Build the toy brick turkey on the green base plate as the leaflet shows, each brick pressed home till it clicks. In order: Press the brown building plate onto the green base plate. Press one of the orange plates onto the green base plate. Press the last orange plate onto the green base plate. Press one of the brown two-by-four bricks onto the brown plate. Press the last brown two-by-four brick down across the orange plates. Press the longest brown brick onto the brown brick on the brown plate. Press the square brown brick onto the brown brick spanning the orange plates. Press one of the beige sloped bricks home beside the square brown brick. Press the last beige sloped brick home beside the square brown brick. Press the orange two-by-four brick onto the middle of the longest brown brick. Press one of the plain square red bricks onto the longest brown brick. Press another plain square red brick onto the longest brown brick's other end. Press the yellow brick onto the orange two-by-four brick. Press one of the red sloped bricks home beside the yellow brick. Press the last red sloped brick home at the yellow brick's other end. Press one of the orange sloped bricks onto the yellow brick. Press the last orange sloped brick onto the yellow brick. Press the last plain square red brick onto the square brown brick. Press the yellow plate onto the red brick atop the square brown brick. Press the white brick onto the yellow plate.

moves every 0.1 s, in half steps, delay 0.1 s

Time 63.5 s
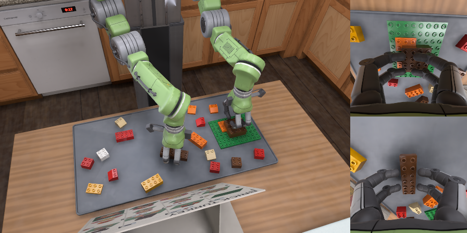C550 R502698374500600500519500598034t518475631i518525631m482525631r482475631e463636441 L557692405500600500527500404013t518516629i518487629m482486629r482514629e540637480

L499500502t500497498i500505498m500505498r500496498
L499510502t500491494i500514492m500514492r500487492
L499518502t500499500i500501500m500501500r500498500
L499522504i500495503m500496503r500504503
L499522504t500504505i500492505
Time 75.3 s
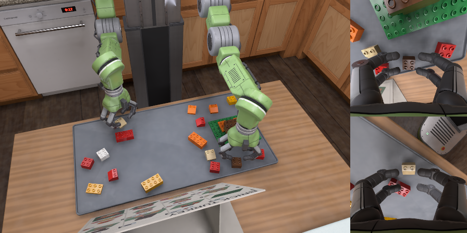C550 R452693408500600500567500574034t518475630i518525631m482525631r482475630e439646483 L554694370500600500600500495034t518525630i518475631m482475631r482525631e544633446

R500500503 L502498504
hold
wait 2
L499510502
L500522500
L499522502
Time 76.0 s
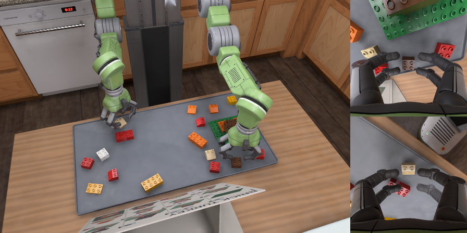C550 R452693408500600500567500574034t518475630i518525631m482525631r482475630e439646483 L555695370500600500600500495034t518525630i518475631m482475631r482525631e544633447

L499512502
L500504503
hold
hold
hold
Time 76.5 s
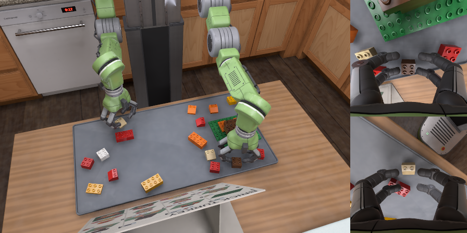C550 R452693408500600500567500574034t518475630i518525631m482525631r482475630e439646483 L555698370500600500600500495034t518525630i518475631m482475631r482525631e544634447

L499500502t500495500i500505500m500505500r500495500
hold
L499500502i500505500m500505500r500495500
Lt500500501i500501500m500501500r500499500
Lt500500499i500505498m500505498r500494497
hold
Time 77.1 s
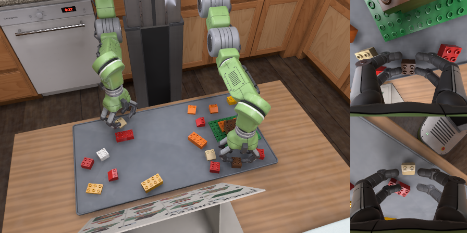C550 R452693408500600500567500574034t518475630i518525631m482525631r482475630e439646483 L555698370500600500600500495024t518521631i518480631m482479631r482521631e544634446

Lt500497498i500505497m500507497r500493497
Li500503499
L499492502
L500482503i500502500m500508497r500492497
L500466503t500499500i500502499m500509497r500491497
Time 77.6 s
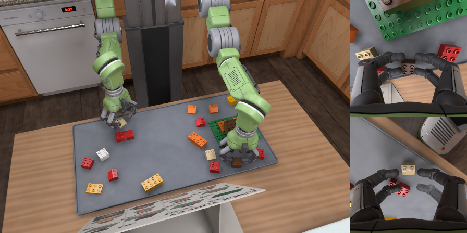C550 R452693408500600500567500574034t518475630i518525631m482525631r482475630e439646483 L554697370500600500600500495016t518518629i518486628m482479631r482520631e544634447

L500454510t500501502i500495502m500503500r500498500
L500442530500494500500
L501438554500488500500
R500498503 L502444580500482500500i500498501m500503499
L503456598502478501500m500504499r500497499
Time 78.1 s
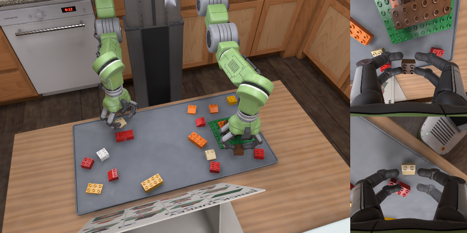C550 R452693408500600500567500574034t518475630i518525631m482525631r482475630e439646483 L555685377500600499600500500021t518519631i518481630m482479631r482520631e543633452

L503476608503474500500
L503492611504472501500
L503504605504474501500m500504498r500496498
L502508592504478501500m500505498
L502512567503484500500
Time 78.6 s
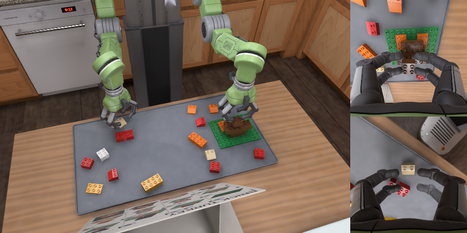C550 R452693409500600500567500574034t518475630i518525631m482525631r482475630e439646483 L555680403500600499598500522022t518519631i518481630m482480632r482521632e541639475

L500514540503490500500r500495498
L500510520m500505497r500495497
Lm500506497
Lr500494497
hold
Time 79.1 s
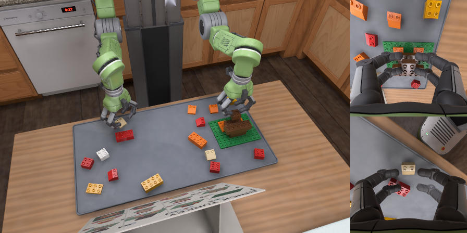C550 R452693408500600500567500574034t518475630i518525631m482525631r482475630e439646483 L556683411500600500596500528022t518519631i518481630m482480631r482521631e540641483

Lr500493497
L500502503m500507497
L500516500
L498528499497500500500m500507496r500492497
L500528497
L501518498r500492496
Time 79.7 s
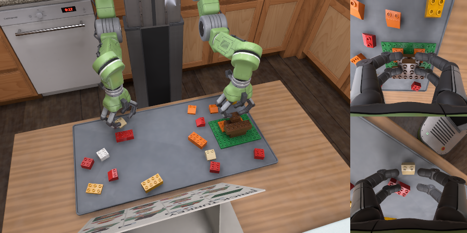C550 R452693408500600500567500574034t518475630i518525631m482525631r482475630e439646483 L555686410500600500596500527022t518519631i518481630m482480631r482521631e540643483

L500512500500500500500m500508496r500491496
L499510502
hold
Lm500509496r500490496
hold
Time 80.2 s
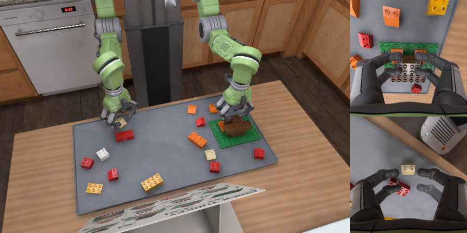C550 R452693408500600500567500574034t518475630i518525631m482525631r482475630e439646483 L556689410500600499596500528022t518519631i518481630m482480631r482521631e540644483

hold
R500508500t500502500i500499500m500499500r500501500 L500512503
R500514500t500505499i500494498m500495498r500505498 L500520503m500510496r500489495
R500516500500502500500t500503500i500498500m500498500r500502500 L499526504
R500512500t500502500i500496499m500496499r500503499 L500526503
R500510500t500505498i500492497m500492497r500508497 L499524504m500511497r500488497
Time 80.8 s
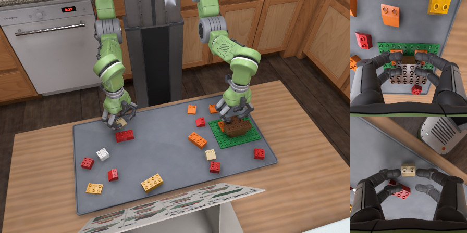C550 R452696408500600500568500573027t518479630i518522630m482522630r482478630e439647482 L556691410501600498596500528022t518519631i518481630m482479629r482521629e540646484

R501508498t500499500i500498500m500499500r500501500
Rt500499500i500502501m500502501r500499501 L499510504m500512498r500487498
Rt500497501 L499500504r500486498
Rt500499501 L499500504m500512498
Rr500499501
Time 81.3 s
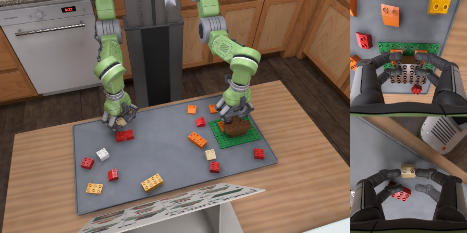C550 R452697408500600500568500573026t518479630i518521630m482521630r482479630e439648483 L556690410500600498596500528022t518519631i518481630m482479631r482521631e540646484

Lm500513496r500486496
hold
Rt500504500i500498500m500498500r500503500 Lt500503500i500497500m500510496r500489495
Rt500506500i500495500m500496500r500505500 L499504504t500509500i500491500m500503496r500495496
R499502502r500505500 Lt500511500i500489500m500499496r500500496
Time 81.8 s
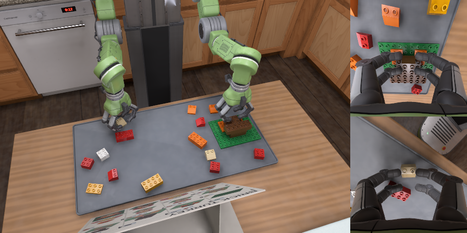C550 R452697408500600500568500573024t518480631i518520630m482521630r482480631e439648483 L556690410500600499596500528025t518521631i518480631m482480632r482520632e540645484

Rt500503500i500496500m500496500 Lm500497497r500502497
Rt500502498i500494497m500495498r500505497 Lm500495499r500504498
Rt500507495i500487493m500488494r500512493 L499498502m500493501r500506500
Rt500511493i500481489m500484491r500516490 Lm500493502r500508502
Rt500510494i500484491m500490494r500511494
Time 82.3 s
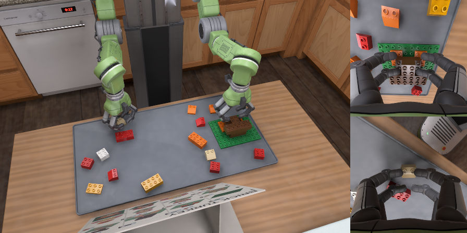C550 R452697408500600500568500573019t518483630i518518630m482510627r482491626e439648483 L556691410500600500596500528045t518531631i518470631m482474629r482525628e540645484

Rt500510495i500483492m500496499r500504499 Lm500497501
Rt500508496i500487494m500500501r500500502 Lr500502501
Rt500506498i500489496m500502503r500498503
R500500503t500504498i500492497m500505503r500495503 L499496502t500499500i500503500m500503500r500497500
R500494503t500503499i500494498m500505503r500495503 L499486502t500494500i500505500m500505500r500495500
